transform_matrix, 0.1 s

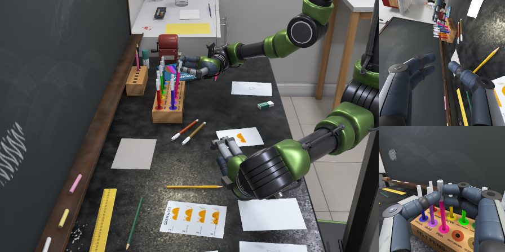R 549 -209 150, 78 60 16, 60 -80 5, 2, tips 0 -10 130, 12 9 130, -12 9 130. L 376 262 159, 46 -87 -15, -13 10 -99, 22, tips 0 20 146, 12 -19 147, -12 -18 146. Base. Camera 326 1044 734, 13 -83 -54, -99 -14 -2
right matrix: -0.155 0.604 0.782 0.549 -0.061 -0.796 0.603 -0.209 0.986 0.046 0.160 0.150; gripper: 0.002; thumb: 0.000 -0.010 0.130; index: 0.012 0.009 0.130; middle: -0.012 0.009 0.130
left matrix: -0.876 -0.135 0.463 0.376 -0.477 0.099 -0.873 0.262 0.071 -0.986 -0.151 0.159; gripper: 0.022; thumb: 0.000 0.020 0.146; index: 0.012 -0.019 0.147; middle: -0.012 -0.018 0.146
base: 0.000 0.000 0.000

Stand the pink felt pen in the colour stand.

right matrix: -0.153 0.604 0.782 0.549 -0.059 -0.796 0.603 -0.209 0.986 0.046 0.158 0.148; gripper: 0.000; thumb: 0.000 -0.009 0.129; index: 0.012 0.008 0.129; middle: -0.012 0.007 0.129
left matrix: -0.876 -0.135 0.463 0.376 -0.477 0.100 -0.873 0.262 0.072 -0.986 -0.152 0.159; thumb: 0.000 0.019 0.146; middle: -0.012 -0.019 0.146
